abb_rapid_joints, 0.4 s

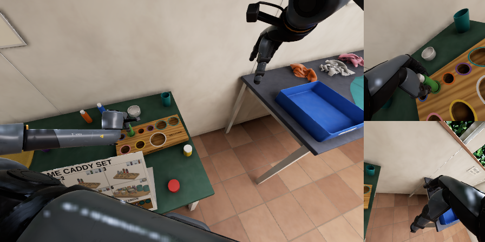R joints 77 58 -41 103 -114 97 -127, 551 -84 497, 0 0 -100, 100 0 0, 96, tips 17 -13 122, 29 106 123, 6 107 125, -18 107 121. L joints 14 85 -59 114 16 -53 108, 476 425 101, 0 -1 -100, -79 -61 0, 25, tips 17 -26 123, 25 -67 125, 6 -67 124, -13 -42 57. Torso joints 803. Base. Head 16 52. Camera 123 21 731, 59 17 -79, 28 -96 0
T_ROB_R: MoveAbsJ [76.9,57.9,-40.6,102.8,-114.1,96.5,-126.9], vmax, fine, tool0;
T_ROB_R: g_MoveTo 96.0;
T_ROB_R: Set_thumb [16.8,-12.7,121.9];
T_ROB_R: Set_index [29.1,106.0,123.5];
T_ROB_R: Set_middle [5.6,107.0,124.6];
T_ROB_R: Set_ring [-18.0,106.8,121.1];
T_ROB_L: MoveAbsJ [13.8,85.4,-59.3,113.7,15.7,-52.6,108.0], vmax, fine, tool0;
T_ROB_L: g_MoveTo 24.6;
T_ROB_L: Set_thumb [16.9,-25.9,123.3];
T_ROB_L: Set_index [25.3,-66.9,124.7];
T_ROB_L: Set_middle [5.6,-67.2,124.0];
T_ROB_L: Set_ring [-13.5,-42.1,57.2];
Set_torso [803.3];
Set_base [0.0,0.0,0.0];
Set_head [16.1,52.0];

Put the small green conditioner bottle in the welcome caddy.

T_ROB_L: MoveAbsJ [13.9,84.9,-59.3,113.0,15.5,-52.5,107.9], vmax, fine, tool0;
T_ROB_L: g_MoveTo 9.7;
T_ROB_L: Set_thumb [17.8,-36.5,121.1];
T_ROB_L: Set_index [25.4,-61.1,123.1];
T_ROB_L: Set_middle [5.6,-63.4,122.7];
T_ROB_L: Set_ring [-13.2,-41.3,57.6];
